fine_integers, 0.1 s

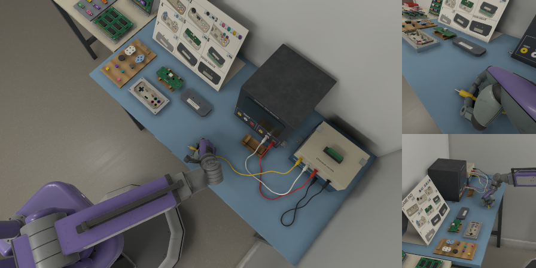R 544 -67 -4, -26 44 -86, 94 32 -12, 0, tips 18 37 104, 19 58 103, 7 33 78, -9 29 71, -17 31 61. Base. Camera 370 -277 1056, 22 21 -95, 64 -77 -2
54403,-6707,-406,-15731,-21210,-2804,0,1791,3669,10351,1902,5771,10319,656,3273,7772,-870,2928,7125,-1662,3085,6127,0,0,0

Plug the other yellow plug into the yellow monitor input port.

54344,-6744,-448,-15725,-21152,-2786,0,1788,4065,10149,2002,5273,10123,656,3173,7372,-870,2828,6724,-1662,3085,5827,0,4,1
